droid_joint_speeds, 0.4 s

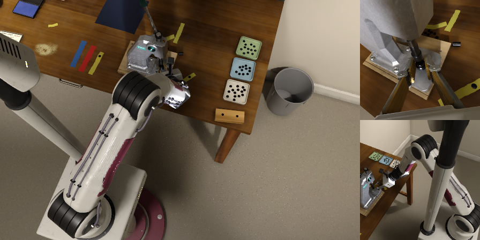R joints -71 49 107 -74 -42 -151, 53 646 72, -45 65 -61, 82 57 0, 21. Camera 322 14 1275, -10 33 -94, 95 30 1

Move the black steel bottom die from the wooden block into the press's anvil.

[0.01, -0.01, 0.00, -0.01, 0.00, 0.00, 0.73]
